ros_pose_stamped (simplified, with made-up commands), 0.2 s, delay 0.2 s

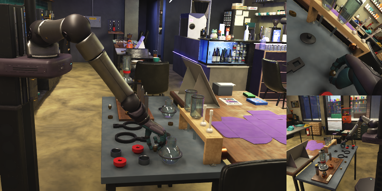R 587 -126 22, 0 0 -100, 98 21 0, 18, tips 15 31 124, 24 64 126, 6 64 125, -10 40 66, -22 39 60. Base. Camera 597 -1229 544, -6 96 -26, 100 7 3
pose: {position: {x: 0.5870, y: -0.1256, z: 0.0224}, orientation: {x: -0.629, y: -0.777, z: 0.000, w: 0.001}}
gripper: {position: 0.0180}
thumb: {thumb_x: 0.0149, thumb_y: 0.0307, thumb_z: 0.1242}
index: {index_x: 0.0236, index_y: 0.0639, index_z: 0.1256}
middle: {middle_x: 0.0061, middle_y: 0.0637, middle_z: 0.1253}
ring: {ring_x: -0.0097, ring_y: 0.0401, ring_z: 0.0661}
little: {little_x: -0.0216, little_y: 0.0389, little_z: 0.0600}
base: {forward: 0.0000, left: 0.0000, turn_left: 0.000}

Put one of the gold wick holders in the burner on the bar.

pose: {position: {x: 0.5869, y: -0.1255, z: 0.0223}, orientation: {x: -0.629, y: -0.777, z: 0.000, w: 0.001}}
gripper: {position: 0.0000}
thumb: {thumb_x: 0.0170, thumb_y: 0.0491, thumb_z: 0.1179}
index: {index_x: 0.0226, index_y: 0.0549, index_z: 0.1226}
middle: {middle_x: 0.0061, middle_y: 0.0547, middle_z: 0.1213}
ring: {ring_x: -0.0097, ring_y: 0.0405, ring_z: 0.0612}
little: {little_x: -0.0200, little_y: 0.0390, little_z: 0.0554}
base: {forward: -0.0001, left: 0.0000, turn_left: 0.000}
